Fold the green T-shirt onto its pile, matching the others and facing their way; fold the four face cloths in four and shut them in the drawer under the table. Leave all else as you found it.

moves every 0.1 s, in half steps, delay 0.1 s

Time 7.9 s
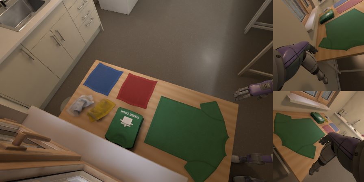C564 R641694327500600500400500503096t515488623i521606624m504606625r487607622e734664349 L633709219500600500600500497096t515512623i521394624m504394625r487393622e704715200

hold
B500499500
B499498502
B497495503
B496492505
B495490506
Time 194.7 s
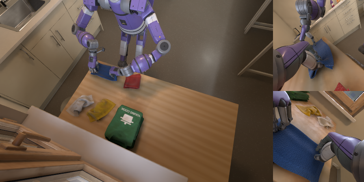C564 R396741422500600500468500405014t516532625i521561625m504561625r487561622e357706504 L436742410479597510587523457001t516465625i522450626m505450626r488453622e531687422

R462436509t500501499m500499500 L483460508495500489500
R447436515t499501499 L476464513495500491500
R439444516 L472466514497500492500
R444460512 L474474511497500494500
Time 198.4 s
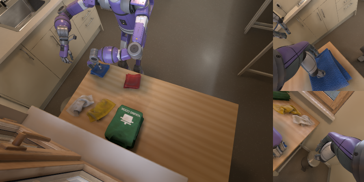C564 R351716430500600500468500405012t515533624i521560625m504560625r487561622e338680525 L397740428512599494589487457061t515492624i521415625m504415625r488415621e484683414

L498490500505500511500e515500496
L498488502505500509500
L498488502505500509500
L496484501505500509500
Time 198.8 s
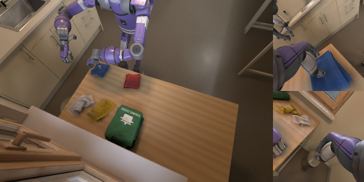C564 R351716430500600500468500405012t515533624i521560625m504560625r487561622e338681525 L396738429504600498590496456061t515491624i521415625m504415625r488415621e488684414

L495480503503500506500
L494472503
L494452503
L491438505
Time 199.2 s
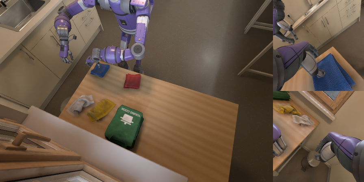C564 R351716430500600500468500405012t515533624i521560625m504560625r487561622e338681525 L395733429500600500590500456061t515491624i521415625m504415625r488415621e489682413

L495456503
L498486502
L500498500
hold
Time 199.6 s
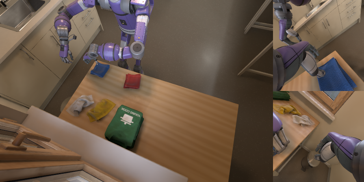C564 R351716430500600500468500405012t515533624i521560625m504560625r487561622e338681525 L394725430500600500590500456061t515491624i521415625m504415625r488415621e488679412

Rt500497500i500503500m500503500r500503500 L502500498500498500500t500496500i500503500m500503500r500503500
R498500498t500491500i500509500m500509500r500508500 L515496492500486500500t500491500i500509500m500508500r500508500
R497500495500502500500t500490500i500511500m500511500r500510500 L528492484500474500500t500487500i500512500m500512500r500512500
R497500495 L535492479500468500500t500489500i500512500m500512500r500512500e547492492
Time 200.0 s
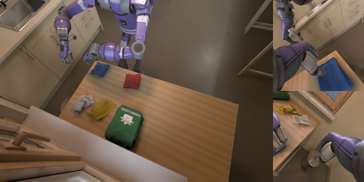C564 R351716430500600500468500405027t515526624i521568625m504568625r487568622e338681525 L397724428500600500594500466045t515483624i521424625m504423625r488423621e492678411

R497500495500502500500t500496500 L537492479502468500500t500496500i500502500m500501500r500505500e547488492
R495500495500502500500 L535490479500468500500t501482496i500510498m500504498r500503500
R495500495500504500500 L535490479500468500500t500499500i500502500m500503500
R497500495 L535490479500468500500t500495499i500505499m500504499
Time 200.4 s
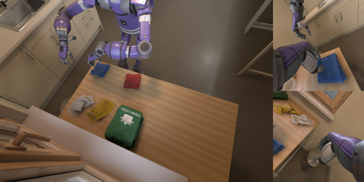C564 R350716429500600500466500406034t515522624i521572625m504572625r487572622e338681524 L405722424500600500599500489023t516470623i521433624m504430624r488430621e502677410

R497500495500502500500 L537492479500468500500t501483494i500511497m501508498
R497500495500502500500 L535492479500468500500t499504501i500498500m500500501
R497500495500502500500 L535490479500466498500i500494502
R497500495500502500500 L535490479500466498500
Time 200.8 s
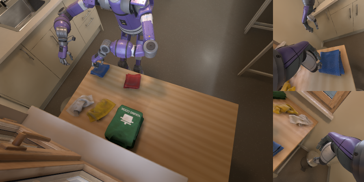C564 R349716428500600500464500407034t515522624i521572625m504572625r487572622e338682523 L412720419500600500599500511017t515467622i521436624m504433625r488430621e509677411

R496500497500502500500 L535492481500468500500t500505501m500499500
R495500495500502500500 L540492475500466500500
R493500493500502500500 L544490472500466500500
R491500493500502500500 L547490470500464500500
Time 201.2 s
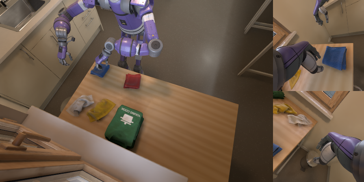C564 R348716427501600500463500407034t515522624i521572625m504572625r487572622e338682521 L421718414500600500592500539030t515476624i521431626m504431625r488430621e518676413

R491500495500502500500 L547492468500462500500
R493500495500502500500 L547492468500462498500e533488507
R493500493 L547492470500464498500
R493500493500502500500 L545490470500464500500
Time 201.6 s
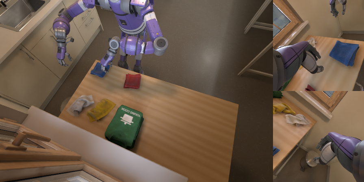C564 R346716426501600500462501408034t515522624i521572625m504572625r487572622e339683520 L432716407500600500578500563030t515476624i521431626m504431625r488430621e526674414

R493500493 L547492470500464500500
R493500493500502502500 L547492470500464498500
R493502495 L542492472500466498500
R494502497500502500500 L527494481500480500500
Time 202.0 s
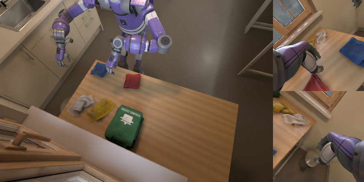C564 R344716424500600500460500408034t515522624i521572625m504572625r487572622e339683519 L442714400500600500558500582030t515476624i521431626m504431625r488430621e532673416

L509498495500494500500
hold
hold
hold
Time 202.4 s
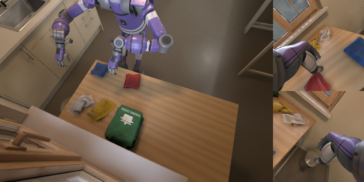C564 R344716424500600500460500408034t515522624i521572625m504572625r487572622e339683519 L443714400500600500555500583030t515476624i521431626m504431625r488430621e532673417

B500502500
B500504500
B500507500
B500510500
B500512500
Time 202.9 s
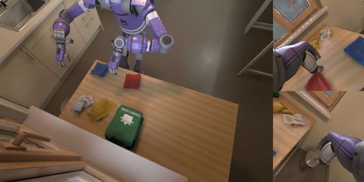C564 R346717423500600500460500408034t515522624i521572625m504572625r487572622e341683518 L445714399500600500555500583030t515476624i521431626m504431625r488430621e535673416

B501515500
B501517500
B501520500
B500522500
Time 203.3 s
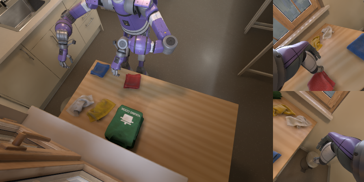C564 R352717420500600500460500408034t515522624i521572625m504572625r487572622e348683515 L451714396500600500555500583030t515476624i521431626m504431625r488430621e541673412

B500525499
B501527499
B501529500
B501530500
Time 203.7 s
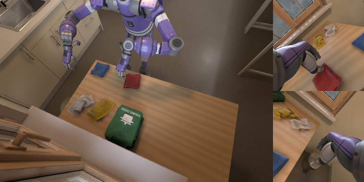C564 R362716416500600500460500408034t515522624i521572625m504572625r487572622e359683510 L461714392500600500556500583030t515476624i521431626m504431625r488430621e552673408

B501532500
R500498500 B501534500
B501535500
B501536500
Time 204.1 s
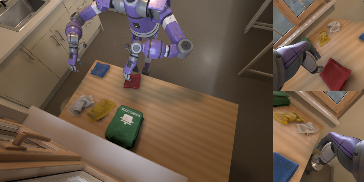C564 R375716410500600500460500408034t515522624i521572625m504572625r487572622e372683504 L474714386500600500555500583030t515476624i521431626m504431625r488430621e565673401

B501537499
B501538499
B501539500
B501540500
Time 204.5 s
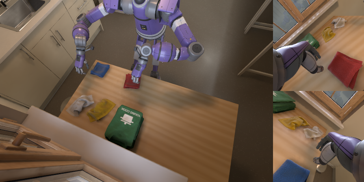C564 R390716403500600500460500409034t515522624i521572625m504572625r487572622e387683497 L488714379500600500556500583030t515476624i521431626m504431625r488430621e580673394

B501540500
B501541499
B501540500
B501539500
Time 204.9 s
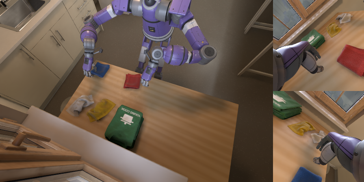C564 R406716396500600500460500409034t515522624i521572625m504572625r487572622e403683490 L504714371500600500556500583030t515476624i521431626m504431625r488430621e596673387

B501539500
B501538499
B501538499
B501536500
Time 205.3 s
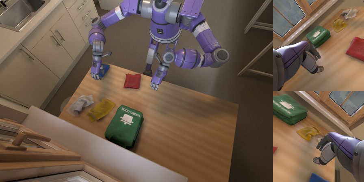C564 R421716389500600500459500409034t515522624i521572625m504572625r487572622e418683483 L520714364500600500556500583030t515476624i521431626m504431625r488430621e611673380

B501535500
B501533500
B501531500
B501530500
